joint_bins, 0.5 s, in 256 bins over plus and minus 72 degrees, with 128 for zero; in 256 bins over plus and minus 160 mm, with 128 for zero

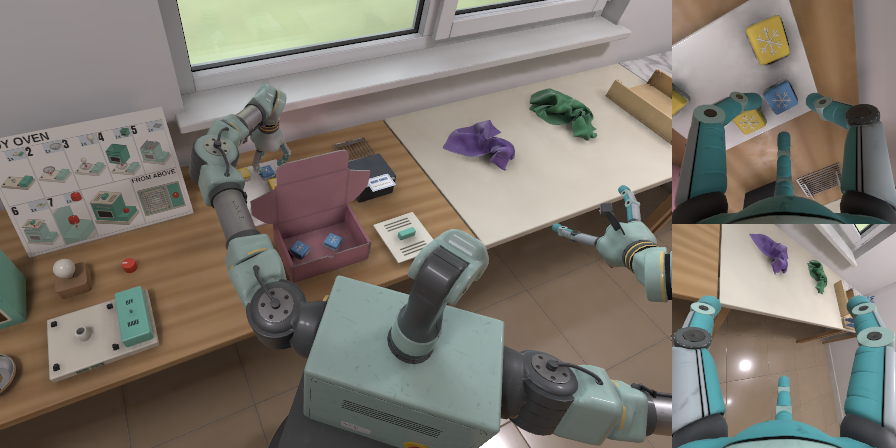R joints 68 85 -30 143 -134 90 -79, 435 -343 307, 86 11 -50, 25 -94 22, 142, tips 0 -82 147, 71 41 147, -71 41 147. L joints 101 47 -113 57 -111 91 31, 618 483 71, 12 13 -98, 66 73 18, 58, tips 0 37 147, 32 -19 147, -32 -19 147. Torso joints 270. Base. Camera -281 64 975, 62 13 -77, 28 -96 6

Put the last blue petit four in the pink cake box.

128 128 128 128 128 128 128 255 128 128 128 128 128 128 128 128 128 124 128 129 127 128 125 130 103 128 128 128 128 128 128 128 128 128 128 128 128 128
